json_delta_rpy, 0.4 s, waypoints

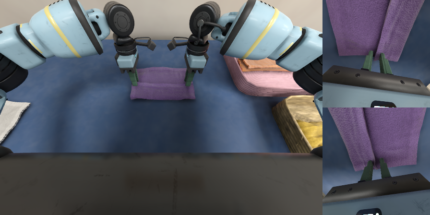R 536 -113 26, -17 4 -98, 99 0 -17, 21. L 536 111 26, -17 -3 -98, -98 1 17, 20. Base. Head 0 61. Camera 214 0 374, 48 0 -87, 0 -100 0

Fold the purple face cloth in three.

{"right": {"position": {"x": 22.0, "y": 0.7, "z": 2.0}, "rotation": {"roll": -1.8, "pitch": -5.7, "yaw": 0.1}}, "left": {"position": {"x": 21.9, "y": -0.1, "z": 2.1}, "rotation": {"roll": 1.9, "pitch": -6.1, "yaw": -0.1}}}
